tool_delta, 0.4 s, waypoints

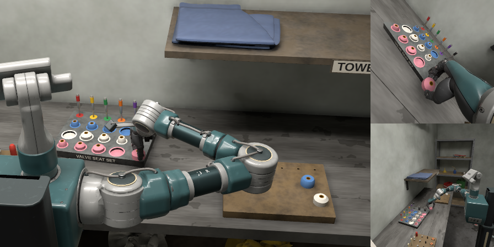R -121 980 1296, 0 100 2, -24 -2 97, 34, tips 16 22 124, 24 71 126, 6 70 125, -10 43 56, -22 42 51. Base. Camera 1058, 1 56 83, 100 -2 0

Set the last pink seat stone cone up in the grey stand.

R556568512499501482485t501515497i499491498m501495499r500500500l500500500
